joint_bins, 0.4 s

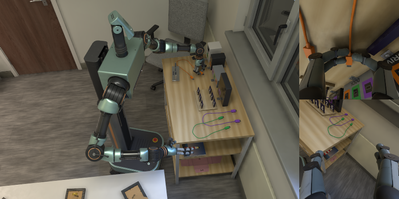R joints -25 45 115 87 -35 8, 447 -246 142, 61 62 -49, 79 -47 38, 126, tips 0 -75 146, 12 74 147, -12 74 147. L joints 11 42 64 50 -76 -149, 462 539 6, 12 -10 -99, 65 76 0, 7, tips 0 14 129, 12 -8 129, -12 -13 131. Torso joints 737. Base. Camera 546 -1024 1558, -21 60 -77, 97 25 -8

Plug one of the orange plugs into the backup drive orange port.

128 128 128 128 128 128 255 128 128 128 128 128 128 128 128 128 107 149 169 134 131 190 0 128 127 128 128 128 128 128 128 128 128 128 128 128
